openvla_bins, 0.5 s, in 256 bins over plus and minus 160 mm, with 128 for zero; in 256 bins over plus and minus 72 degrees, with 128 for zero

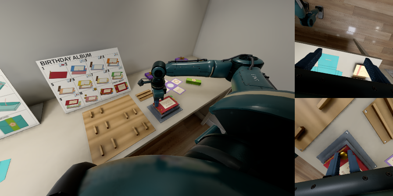R 51 28 570, 0 72 69, -9 -69 72, 21. L -553 361 -37, 0 72 70, -84 38 -39, 110. Base. Head -33 44. Camera 470, 0 -72 -70

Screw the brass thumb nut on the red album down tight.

128 128 128 128 129 128 78 128 128 128 128 128 128 255 128 128 128 128 128
